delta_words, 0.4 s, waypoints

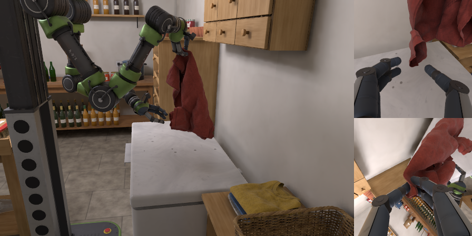R 31 82 1114, 24 73 64, -53 66 -54, 0, tips 0 -8 145, 12 4 147, -12 5 147. L -67 412 1200, 89 45 -6, -14 15 -98, 46, tips 0 32 146, 12 -31 146, -12 -31 147. Base. Camera 1484, 0 32 95, 100 -1 0

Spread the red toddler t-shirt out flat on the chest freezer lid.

R right 0t500528482i500476486m500478488 L right 1 down 2 near 6 tipaway 4 ccw 1 tipright 2 close 1t500500500i500500500m500500500 B500500500
